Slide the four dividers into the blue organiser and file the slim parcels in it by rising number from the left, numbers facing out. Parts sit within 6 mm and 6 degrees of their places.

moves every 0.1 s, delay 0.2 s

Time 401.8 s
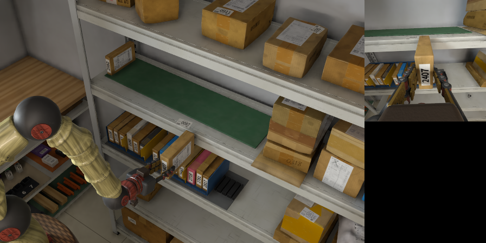C542 R483788506554535577582500443039e414666437

R466538521
R465538521
R465538521
R465538521
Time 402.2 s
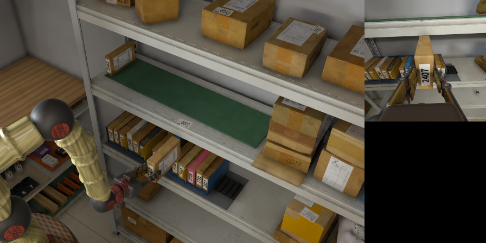C542 R469805515554535577582500443039e417678450

R466537521
R466538521
R466538521
R466538521
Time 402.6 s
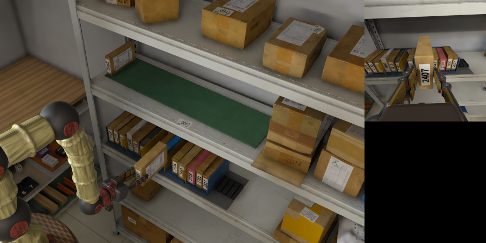C542 R455822524554535577582499443039e414694466

R466537521
R468535519
R470532518
R475527515
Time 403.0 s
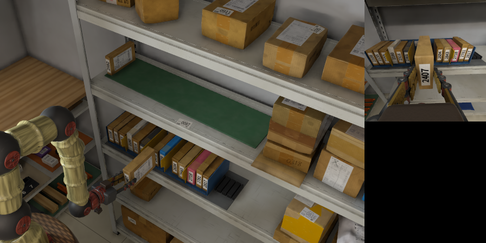C542 R440840535554535577582499443039e404710480

R480521511e486523522
R489511506e494513518
Re499506509
R500498499
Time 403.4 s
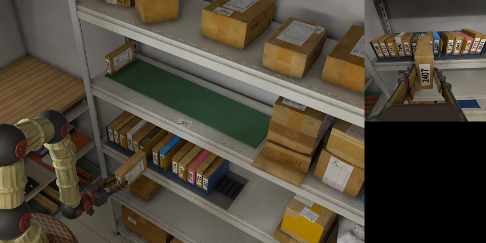C542 R433848539553535577582499443039e397720488

hold
hold
hold
hold
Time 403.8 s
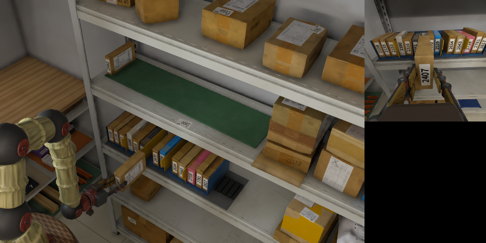C542 R433848539553535577582500443039e397720489

R501498498
hold
R501497498
hold
